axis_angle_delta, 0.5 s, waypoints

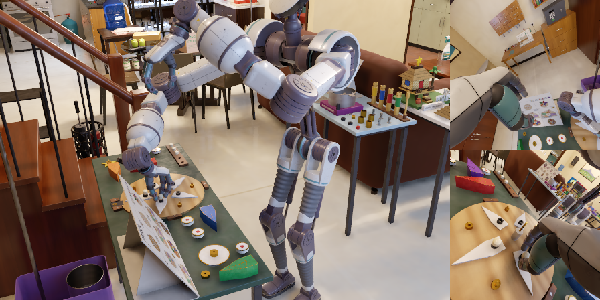R 651 -171 850, 1 0 -100, -97 -24 -1, 22, tips 22 37 154, 30 79 154, 5 79 155. L 694 6 1371, -1 0 -100, -100 0 1, 50, tips 22 -23 153, 30 -93 155, 6 -93 154. Camera 1435 1262 1819, -56 -70 -43, -77 64 -3

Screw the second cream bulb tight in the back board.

right position: -0.1 0.0 -0.1; rotation: 0.00 0.00 -1.00 12.6; gripper: 0.0; thumb: 0.0 0.8 0.0; index: 0.0 -0.5 0.0; middle: 0.0 -0.7 -0.1
left position: 0.0 0.0 0.0; gripper: 5.1; thumb: 0.0 0.1 0.1; index: 0.0 -0.1 0.0; middle: 0.0 0.0 0.1
